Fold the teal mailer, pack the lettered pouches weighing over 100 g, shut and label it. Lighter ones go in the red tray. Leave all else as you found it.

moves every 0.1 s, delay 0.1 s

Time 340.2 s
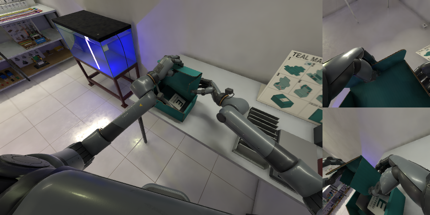C553 R541615368409522535536500593050t516511624i526578625m506577625r485577621e603603244 L520592378572541555474591467000t517459621i524446623m506445622r487445621e424617280

R495502505500508502500t501507499i500496499m500497499r500496500
R496501505500507502500t500506499i500496499m500496499r500496500
R497501504501507502500t501506500i500496500m500496500r500496500 L501508502
R497502504501507501500t501505500i500497500m500497500r500497500
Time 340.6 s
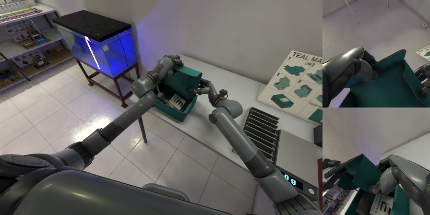C553 R540615370413520545546500589041t516517623i526574624m506575624r485572621e590615240 L520592378573541555474591467000t517459622i524446623m506445623r487445621e424617280

R497502504500507501500i500497500m500497500r500497500 L501509502
R497501504500506501500t500504500i500497500m500496500r500497500
R498501503500505501500t500504500i500497500r500497500
R498501503500504501500t500504500i500497500m500497500r500497500
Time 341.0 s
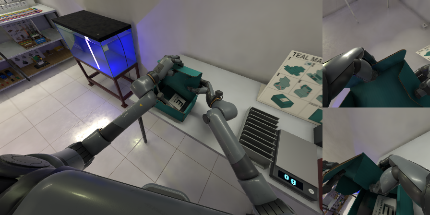C553 R539615371417518553554500584033t517521623i526570624m506571624r486568621e578621238 L520592378573541555474591467000t517459622i524446623m506445623r487445621e424617280

R498501503500503500500t501505500i500497500m500497500r500496500
R498501503500503500500t501505500i500497500m500497500r500498499
R498501503500503500500t501506499i500496500m500497500r500497499
R498500502500503500500t501507498i500495499m500496499
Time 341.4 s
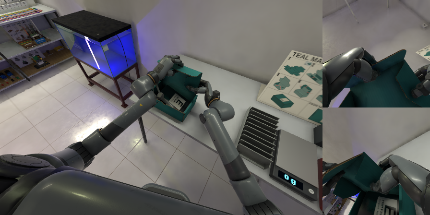C553 R539615372419518557558500582027t517524623i525567624m506568624r486566622e571623238 L520592378573541555474591467000t517459622i524446623m506445623r487445621e424617280

R499500502500503500500t501508498i500495499m500496499r500499500
R499500501t501508499i500495499r500498500
Rt501507499i500495499m500496500r500498499
Rt500507498i499494498m500495499r500497499
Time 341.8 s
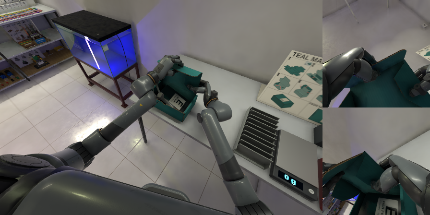C553 R539615373422518560561500579017t517530622i525563624m506564624r486565621e566624237 L520592378573541555474591467000t517459622i524446623m506445623r487445621e424617280

Rt500508498i499492498m500494499r500496499
R500501500500499500500t500508498i499491498m500494498r500497499
R500501500500498500500t501507498m500494498r500497499
R500501500499497500500t501507498i499491498m500493498r500497499
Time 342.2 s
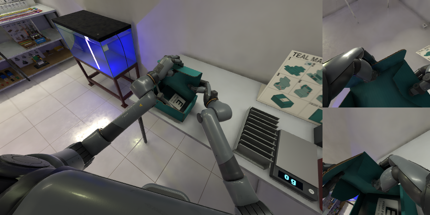C553 R539615373422517560561500579009t517536621i525561624m506562624r486563620e567624237 L520592378573541555474591467000t517459622i524446623m506445623r487445621e424617280

R500501499499497501500t500505499i499493498m500496499
R501501498500496500500t500501500i500498499m500499500r500499500
R501501498500496500500t500498501i500500499m500500499r500501500
R502501498499497500500t500498500i500501500m500501500
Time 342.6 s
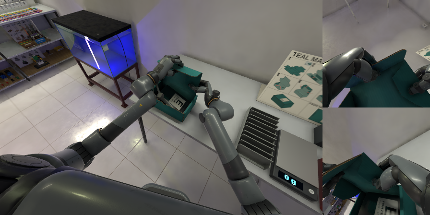C553 R539615373420517557558500581006t517539621i525560624m506561624r486562620e572623238 L520592378573541555474591467000t517459622i524446623m506445623r487445621e424617280

R502501498499497500500t500500499i500498500m500499500r500499500
R503501498500496499500t500500499i500499500m500499500r500499500
R503501497499496499500t500499500i500500499m500500499r500502500
R504501496499496499500t500491501i501507499m500508498r499506499
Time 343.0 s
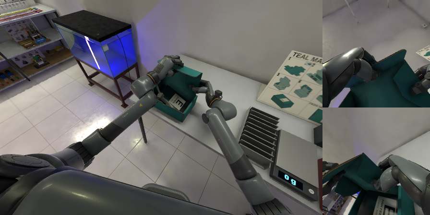C553 R539615372417518552553500585013t517535621i525564625m506564625r486564621e579621239 L520592378573541555474591467000t517459622i524446623m506445623r487445621e424617280

R504501496499496499500t500494501i500502499m500503498r500503499
R505502496499495499500t500488501i501507499m500507499r499507500
R506502496499496498500t500491501i500503500m500503500r500504501
R508501496499497498500t500485501i501509501m500507501r499508501
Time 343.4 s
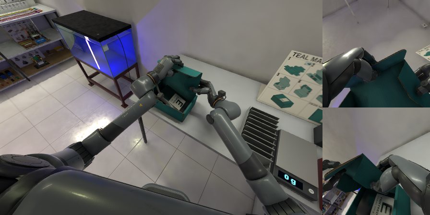C553 R540615370414519547548500588028t517526623i526570624m506570624r485569620e587617239 L520592378573541555474591467000t517459622i524446623m506445623r487445621e424617280

R508500496498498498500i500504501m500503501r500503500
R511500495498499497500t500486499i501507500m500507500r499507500
R514500494498500497500t500492499i500502500m500503500r500503500
R517500493499500497500t500495500i501507500m500507500r499508500
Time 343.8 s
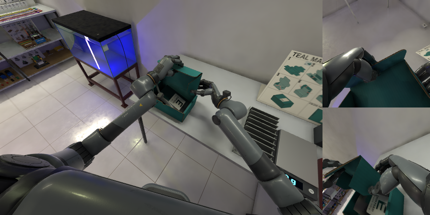C553 R543615367413523544545500589048t517512624i526576625m506576625r485576621e594613237 L520592378573541555474591467000t517459622i524446623m506445623r487445621e424617280

R518501493499500497500t500501500m500506500
R512500496t500504501
Rm500502500
hold
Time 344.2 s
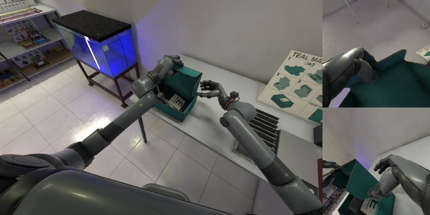C553 R550615364414527544545500589060t517507623i527583625m506584624r484584621e599610234 L520592378573541555474591467000t517459622i524446623m506445623r487445621e424617280

hold
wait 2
R501502502
hold
Li498521490
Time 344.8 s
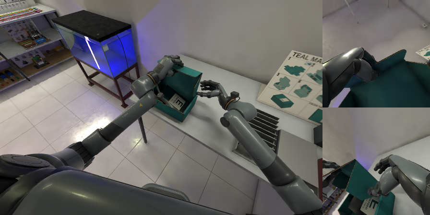C553 R550615364414527544545500589058t517509624i527584625m506584624r484584621e599610234 L520592378573541555474591467000t517459622i524446623m506445623r487445621e424617280

hold
hold
R488500508500492502500t500501500i500499500r500498500
R479500513501486503500t500509499i500495500m500497500r500495500
R485500513501492503500t500504500m500495500
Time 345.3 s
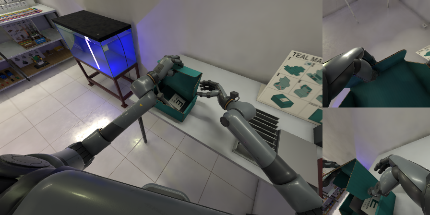C553 R547615365412526539541500591058t517510624i527584625m506584624r484584621e602607238 L520592378573541555474591467000t517459622i524446623m506445623r487445621e424617280

R491502509501500502500t500504500i500497500m500498500r500495500
R491501505501504502500t500506500i500497500m500498500r500495500
R492501503500506502500t500505500
R494502503500507502500t501505500i500496500m500497500r500496500
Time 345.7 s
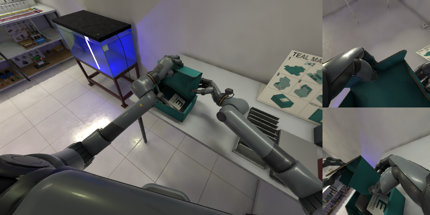C553 R542615368409523535535500594049t517515624i526579625m506581624r485578621e602605243 L520592378573541555474591467000t517459622i524446623m506445623r487445621e424617280

R495501504501508502500t501505500i500496500m500496500r500496500 L501509502
R496501505501507501500t500505499i500496499r500496500
R496501505500507501500t500505499i500496499m500496499r500496500
R496501505501507502500i500496500m500496500r500497500
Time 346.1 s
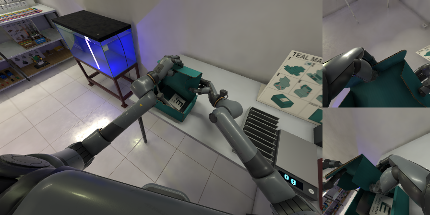C553 R540615370412520544545500589039t517520624i526575625m506577624r485573621e588616240 L520592378573541555474591467000t517459622i524446623m506445623r487445621e424617280

R497502504501506502500t501503500m500497500
R497501504500505501500t501503500i500498500m500498500r500498500
R498501503500505501500t501504500i500498500m500498500r500497500
R498501503500504501500i500498500m500497500
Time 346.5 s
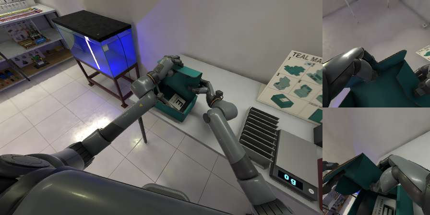C553 R540615371417518552553500585032t517524623i526570624m506573624r485570621e577621238 L520592378573541555474591467000t517459622i524446623m506445623r487445621e424617280

R498501503500504500500t500504500i500498500r500497500
R498500503500503500500i500497500m500498500
R498500502500503500500t500504500m500498500r500498500
R499501502500503500500i500497500m500498500r500498500
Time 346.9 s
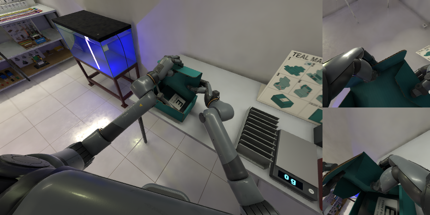C553 R539615372420517557558500581025t517527623i525568624m506570624r486566621e570624238 L520592378573541555474591467000t517459622i524446623m506445623r487445621e424617280

R499501502500503500500t501504499m500497500r500497500
Rt501505499i500497500m500497500r500497500
Rt501506498i500497499m500497499r500499500
Rt500506499i500496499m500497500r500498499
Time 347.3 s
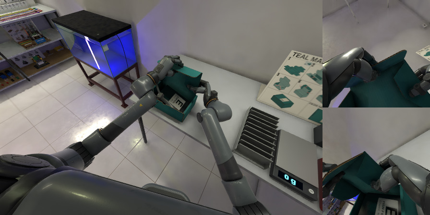C553 R539615373422517560561500579019t517530623i525564624m506567624r486564621e565625237 L520592378573541555474591467000t517459622i524446623m506445623r487445621e424617280

Rt500507499i500496499m500497500
Rt501507499i500496499m500498500
Rt501508498i500495499m500497499
Rt501508498i499493499m500497499
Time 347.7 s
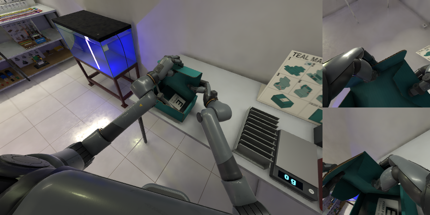C553 R539615373422517561561500579012t517535622i525562624m506564624r486563621e565625237 L520592378573541555474591467000t517459622i524446623m506445623r487445621e424617280

Rt501507498i499492498m500496499r500498499
Rt500507498i499492498m500496499r500497499
Rt500507498i499491497m500495499
R500501501t501509497i499490497
Rt501510497i499489497m500495499
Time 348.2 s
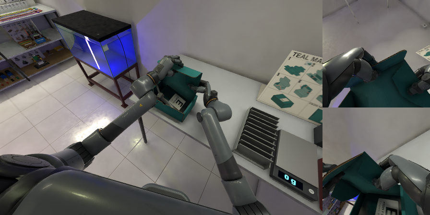C553 R539615373422517561562500579005t517539622i525560624m506561624r486562620e565625237 L520592378573541555474591467000t517459622i524446623m506445623r487445621e424617280

Rt501512496 Li498521489r500506498
Rt502513495i499488496m500494498r500498500
Rt501512495i499489496m500495498
R499501500500499500500t501505498i500496498m500498499r500499500
R499501500500498500500t500499500i500501500m500501500r500501500
R500501499499498500500i500501500m500501500
R500501499499497500500
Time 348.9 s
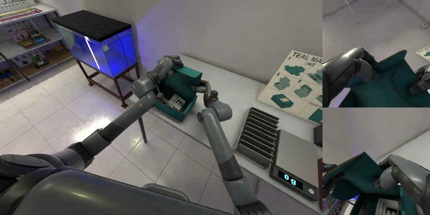C553 R539615373422517560561500580006t517538622i525561624m506561624r486562620e566624238 L520592378573541555474591467000t517459622i524446623m506445623r487445622e424617280

R501501499500497500500t500499500m500500499r500501499
R502501499500497500500t500499500i500500499m500500499r500501499
R502501499500497500500t500492500i501506499m500506499r499507500
R502501498500497500500t500494501i500502500m500502500r500504500
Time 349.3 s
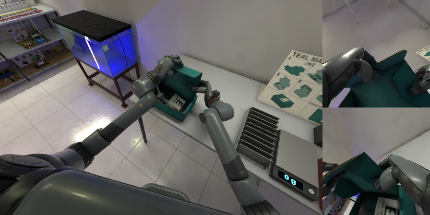C553 R539615372419517556557500582012t517536622i525564625m506564624r486565620e571623238 L520592378573541555474591467000t517459622i524446623m506445623r487445622e424617280

R503501498499497500500t500488501i501507500m500507500r499507501
R503501498499496499500t500491501i500502501m500502501r500502500
R503501498499496499500t500486500i501506500m500506500r499506500
R503501498499496499500t500492500i500501500m500501500r500501500
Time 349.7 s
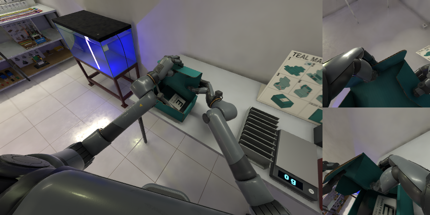C553 R539615371417518553554500584027t517526623i526569625m506570624r485571621e578621238 L520592378573541555474591467000t517459622i524446623m506445623r487445622e424617280

R504501497499496499500t500489500i501506500m500506500r500506500
R505500497499496499500t500495500i500503500m500502500r500501500
R506500496499497498500t500492499i501506500m500506500r500505500
R508501496499498498500t500497500i500503500m500503500r500502500
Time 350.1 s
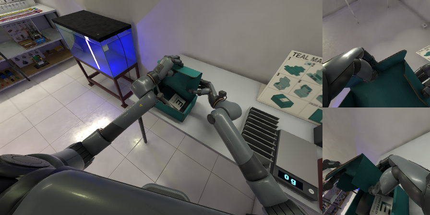C553 R541615369414520547548500588046t517512623i526575625m506575625r485576621e586618238 L520592378573541555474591467000t517459622i524446623m506445623r487445622e424617280

R511501495499499497500t500498500i501506500m500506500r500506500
R514500494498499497500t500502501
R517500493498500497500t500501500i501506500m500506500r500506500
R518500493498500497500
